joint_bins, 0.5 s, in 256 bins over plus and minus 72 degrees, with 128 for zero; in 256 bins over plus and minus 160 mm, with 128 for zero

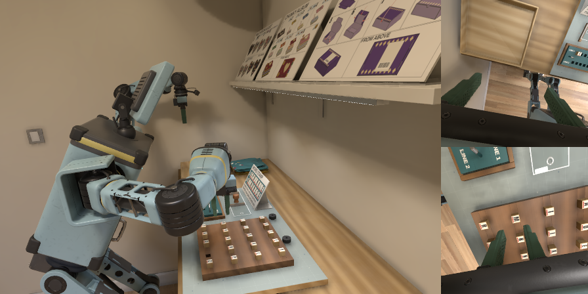R joints 122 50 -82 120 96 -98 -19, 436 -210 106, 0 0 -100, 100 -1 0, 32. L joints 37 134 16 104 139 -98 21, 358 394 351, 0 0 -100, 0 -100 0, 110. Torso joints 366. Base. Camera 326 -1093 554, 14 96 -24, 98 -16 -8

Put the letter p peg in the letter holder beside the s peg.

124 159 131 125 126 126 94 73 128 128 128 128 128 128 128 255 129 128 128 128
